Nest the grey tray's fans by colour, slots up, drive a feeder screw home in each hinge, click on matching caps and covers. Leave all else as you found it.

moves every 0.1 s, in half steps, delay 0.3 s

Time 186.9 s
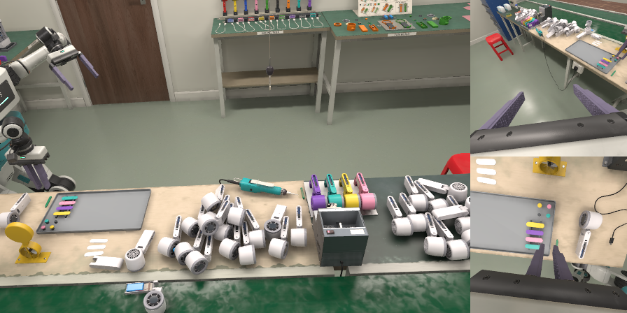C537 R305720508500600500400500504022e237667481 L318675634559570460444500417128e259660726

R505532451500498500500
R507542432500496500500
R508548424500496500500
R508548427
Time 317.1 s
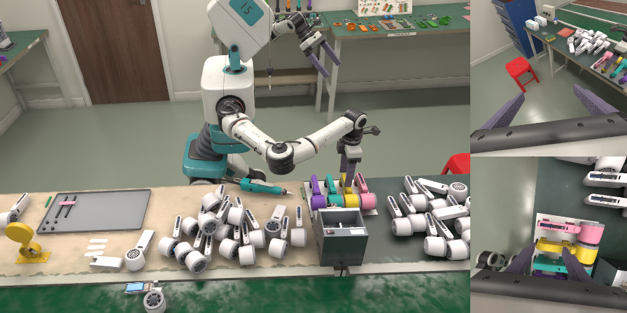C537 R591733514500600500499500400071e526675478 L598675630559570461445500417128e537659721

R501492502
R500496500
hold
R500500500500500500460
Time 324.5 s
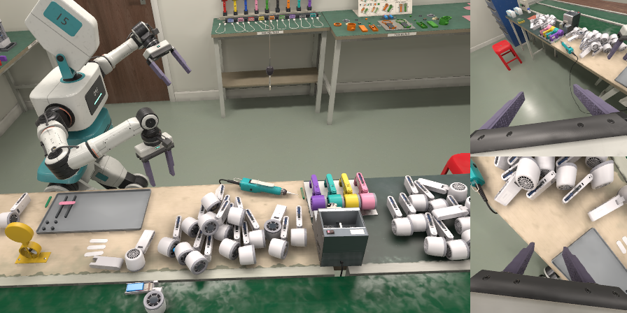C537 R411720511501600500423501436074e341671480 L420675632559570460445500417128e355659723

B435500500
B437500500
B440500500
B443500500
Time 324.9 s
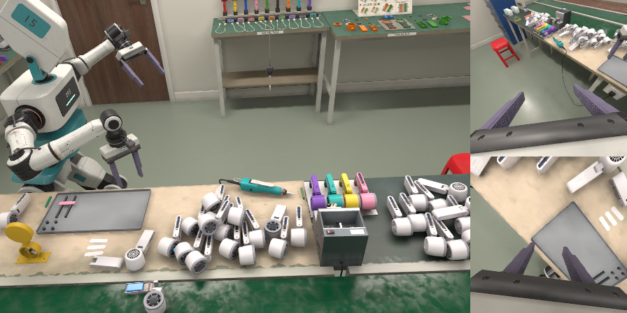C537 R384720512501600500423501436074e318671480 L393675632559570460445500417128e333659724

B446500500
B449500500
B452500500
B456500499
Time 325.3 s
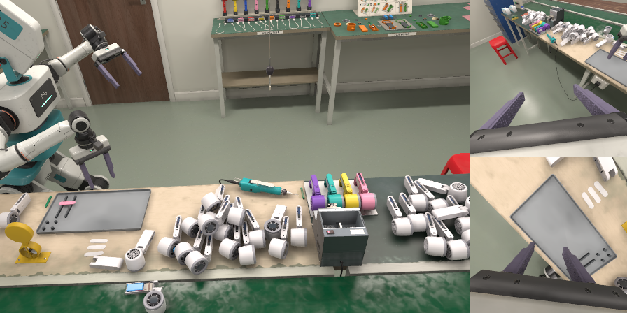C537 R355720512501600500423501436074e286671481 L364675633559570460445500417128e300659724

B460500499
B464500500
B467500500
B471500500
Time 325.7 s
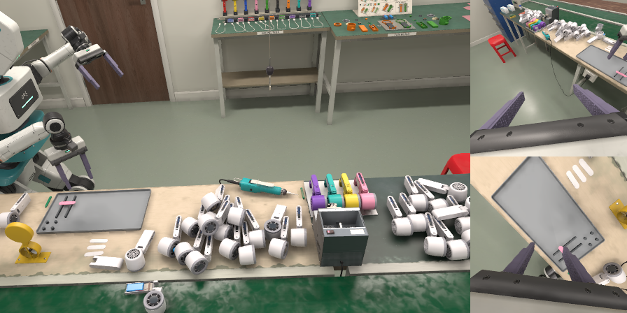C537 R337720512501600500423501436074e271671481 L346675633559570460445500417128e285659724

B476500500
B481500500
B485500500
B489500500
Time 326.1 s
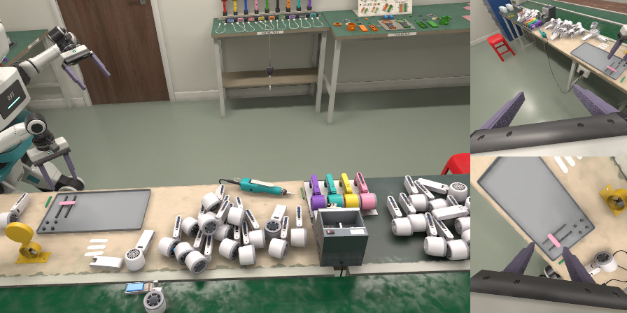C537 R321720513501600500423501436074e253671481 L330675633559570460444500417128e268659724

B494500500
hold
hold
hold
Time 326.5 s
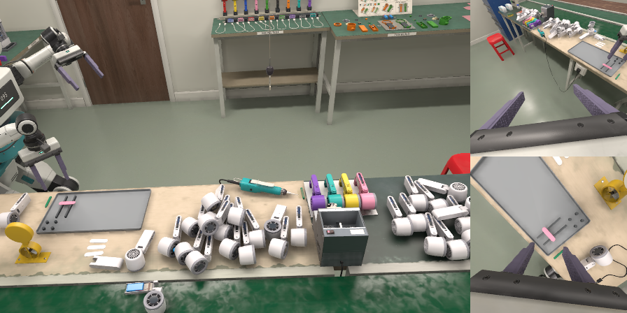C537 R315720513501600500423501436074e248671481 L324675633559570460444500417128e263659725

hold
R502506499500506500500
R503512498500516500500
R507522495500530500500
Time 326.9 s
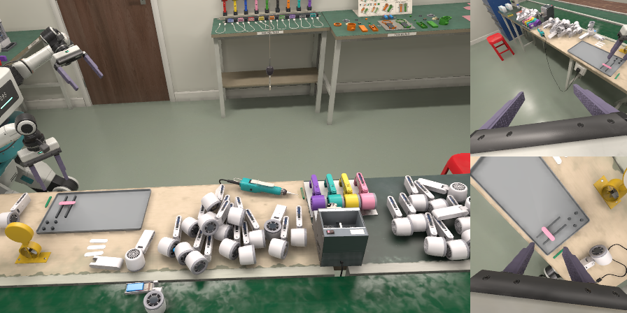C537 R315720513501600500423500436074e249671481 L324675633559570460444500417128e263659725

R510532493500542500500
R510540490500550500500
R512540489502552499500
R510540490502552499500
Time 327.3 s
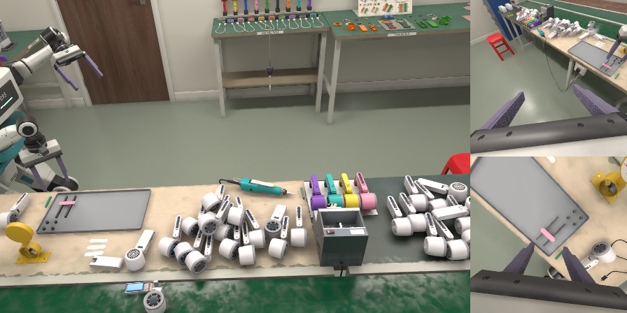C537 R316724512501600500414500449074e249672481 L324675633559570460444500417128e263659725

R510536493500546500500
R508526494500534500500
R505516497500522500500
hold
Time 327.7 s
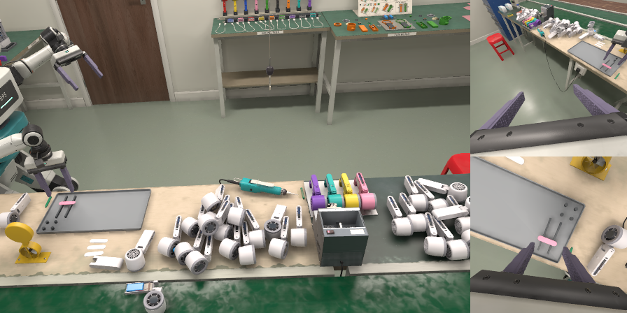C537 R318733510501600500401501486074e249675481 L324675633559570460444500417128e263659725

hold
hold
hold
hold
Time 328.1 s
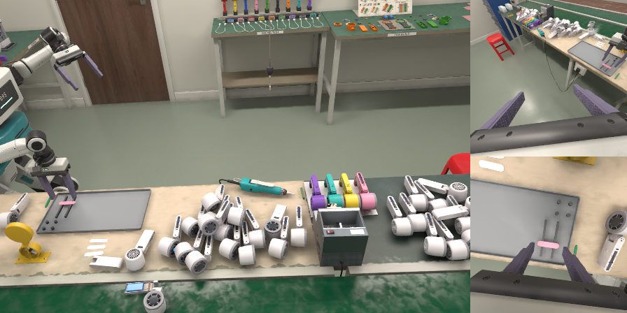C537 R319736509500600500400500499074e250676481 L324675633559570460444500417128e263659725

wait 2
R502508499
R502518499500502500500
R500530500
R501534502
R500530500
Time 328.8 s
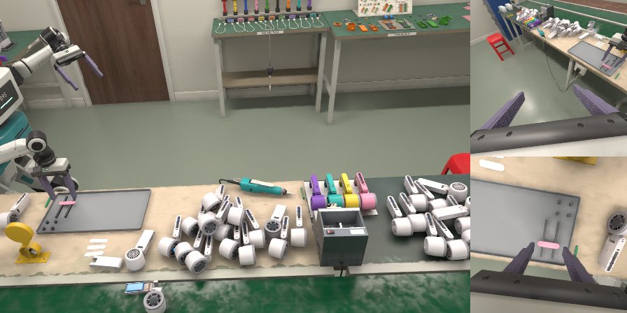C537 R319737509501600500400501499074e249676481 L324675633559570460444500417128e263659725

R500520500
R500510500
hold
hold
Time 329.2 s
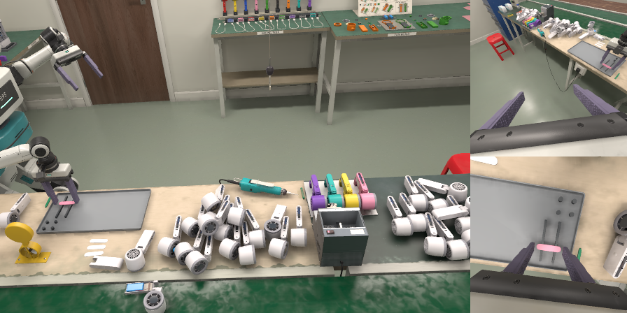C537 R319743509500600500400500500074e249678481 L324675633559570460444500417128e263659725

R500500500500500500496
hold
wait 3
R500500500500500500496
hold
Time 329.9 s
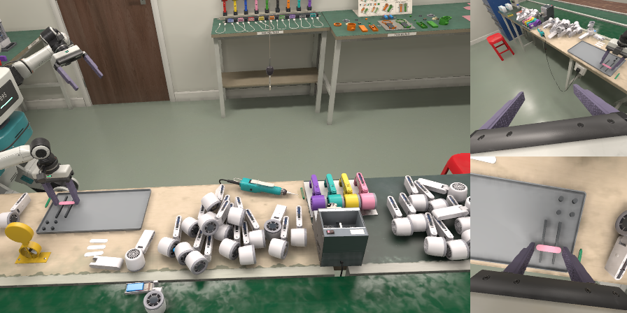C537 R319744509500600500400500500070e249678481 L324675633559570460444500417128e263659725

R500500500500500500496
hold
R500500500500500500496
R500500500500500500505
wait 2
R500486500
R500468500
R500442500
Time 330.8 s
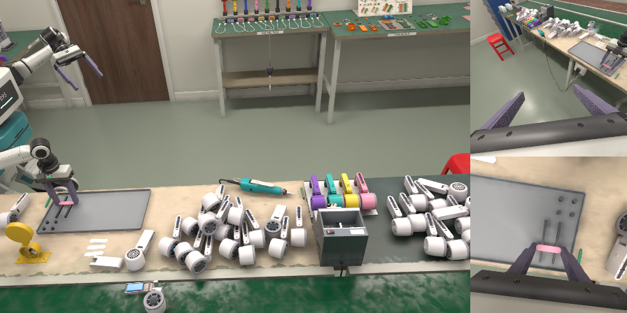C537 R319744510500600500400500500065e249678481 L324675633559570460444500417128e263659725

R500426500500498500500e505472504
R498430501500488500500e505472504
R496448501498474501500
R496468501499462503500
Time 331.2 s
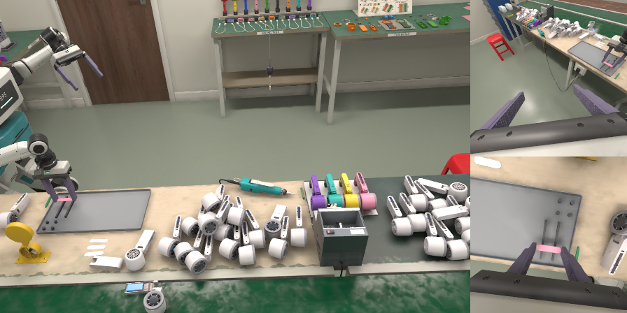C537 R319735509501600500400501500065e250675482 L324675633559570460444500417128e263659725

R494482502501454502500
R493488500500452500500
R493488500499452498500
R494488502500452500500
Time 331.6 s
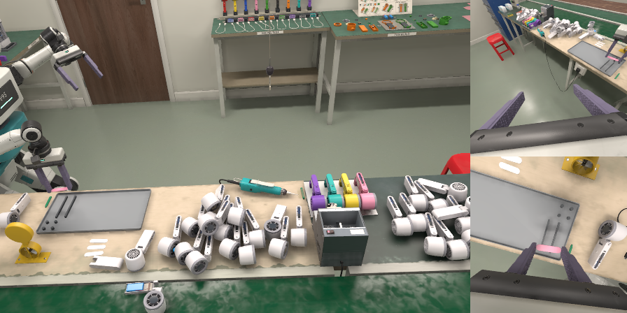C537 R318725510500600500402500478065e250672482 L324675633559570460444500417128e263659725

R493490500500452500500
R494490499500456500500
R496490501500462500500
R497494502498472501500
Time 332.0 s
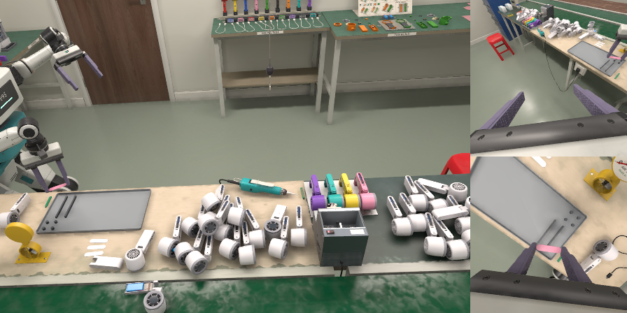C537 R317722510500600500415500448065e249672482 L324675633559570460444500417128e263659725

R497496499498484501500
R499498498500492500500
hold
hold
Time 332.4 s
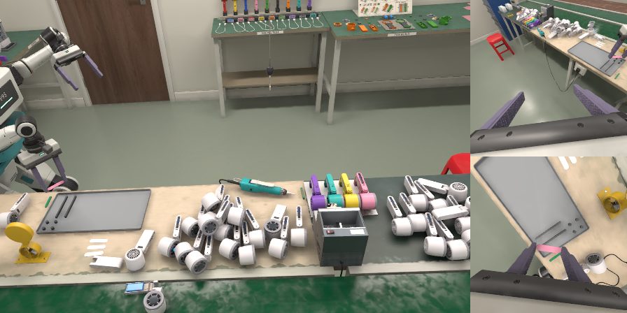C537 R316721510500600500434500425065e249672481 L324675633559570460444500417128e263659725

hold
B501500500
B504500500
B508500500
B513500500
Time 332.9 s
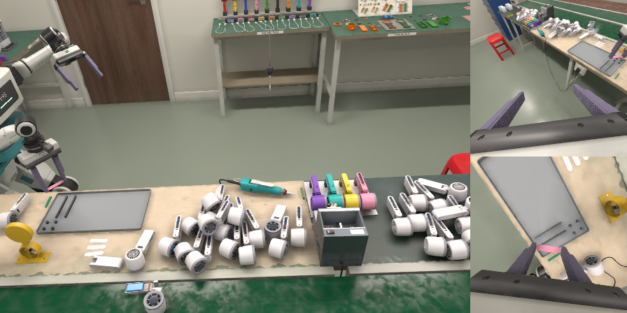C537 R316720510500600500435500424065e249672481 L324675633559570460444500417128e263659725

B518500500
B522500500
B526500500
B529500500
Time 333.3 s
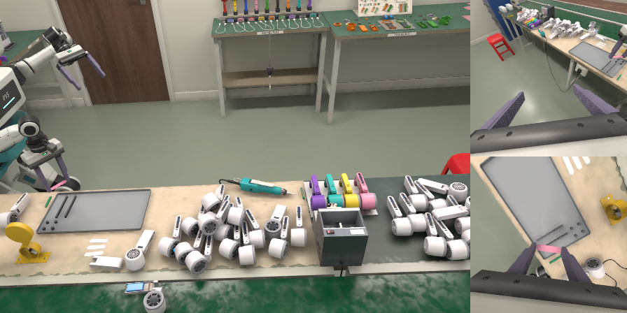C537 R321720510501600500435500424065e254672481 L329675633559570460444500417128e268659724

B533500500
B538500500
B542500501
B545500501
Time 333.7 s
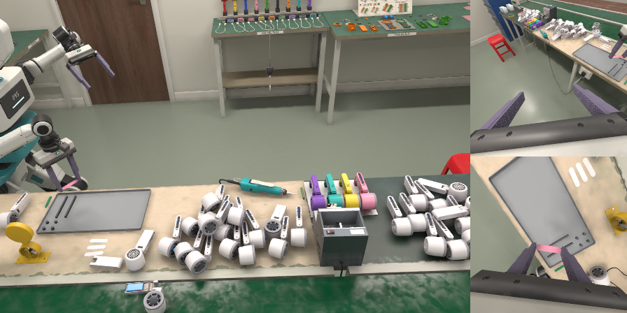C537 R334720509500600500435500424065e267672481 L341675633559570460444500417128e281659724

B548500500
B551500500
B555500500
B558500500
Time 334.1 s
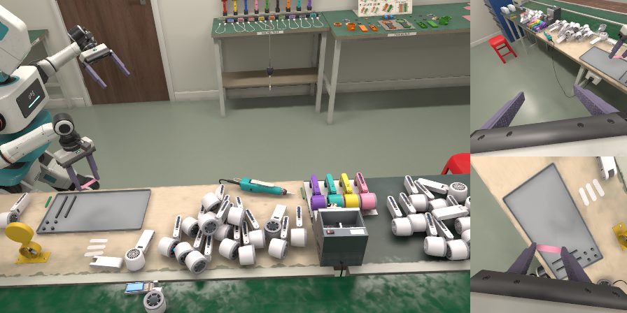C537 R353720509500600500435500424065e286672481 L361675633559570460445500417128e300659724

B561500500
B563500500
B565500501
B567500501
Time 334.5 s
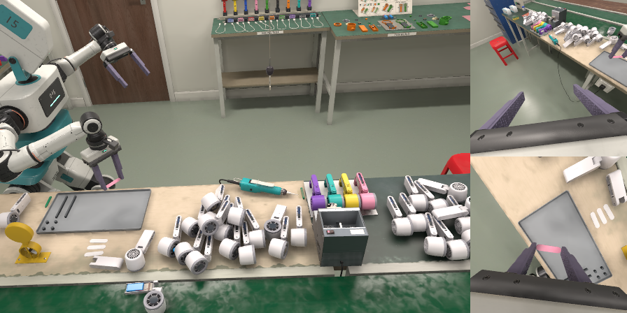C537 R375720509500600500436500424065e305672480 L383675632559570461445500417128e319659724

B569500500
B571500500
B572500500
B573500500
